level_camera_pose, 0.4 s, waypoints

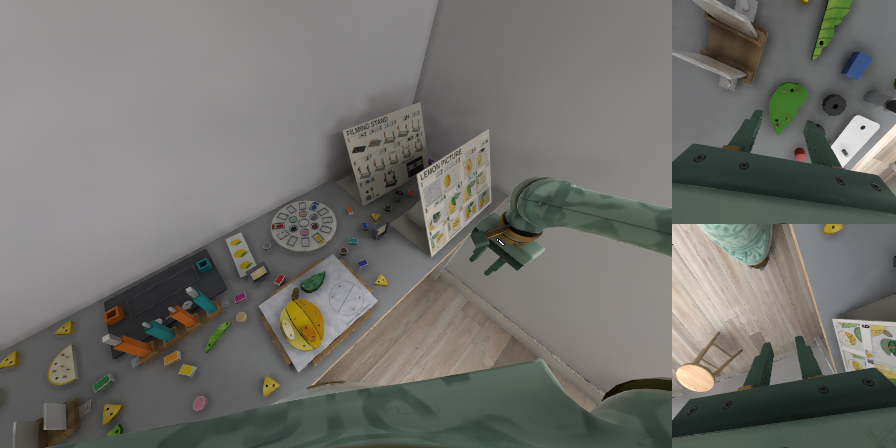R 353 475 273, 1 100 0, -49 1 87, 32. L -595 614 -132, 1 100 -1, 77 -2 -64, 58. Base. Head -8 50. Camera 667, 0 77 64, 100 0 0
R588619318501600500451501587032 L351654217501600499577498436058 B500500500 E500500

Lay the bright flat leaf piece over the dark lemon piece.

L351662218501600499576499436062
